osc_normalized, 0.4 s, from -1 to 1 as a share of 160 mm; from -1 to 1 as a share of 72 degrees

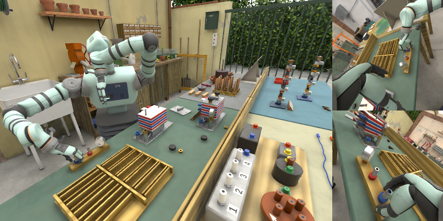R 535 -199 37, -19 8 -98, 38 92 0, 36, tips 13 15 105, 20 63 105, 5 63 105. L 322 -47 241, -15 1 -99, -99 -3 14, 81, tips 13 10 103, 18 -89 104, 3 -90 105. Base. Camera 1175 46 537, -86 26 -44, 30 95 -3

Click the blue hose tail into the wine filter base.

[0.001, -0.002, -0.001, 0.000, 0.000, 0.000, 0.60, 0.000, 0.053, -0.006, -0.003, -0.044, -0.002, 0.000, -0.041, -0.002, 0.000, 0.000, 0.000, 0.000, 0.000, 0.000, -1.00, 0.000, 0.000, 0.000, 0.000, 0.000, 0.000, 0.000, 0.000, 0.000, 0.000, 0.000, 0.000]
